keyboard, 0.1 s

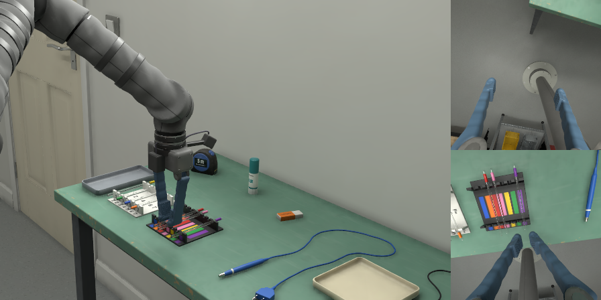R -100 573 1143, 0 100 0, 67 0 -75, 16. L -577 409 1223, 0 100 0, 72 0 -70, 124. Camera 645, 1 34 94, 100 -3 0

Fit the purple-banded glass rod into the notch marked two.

R> f8
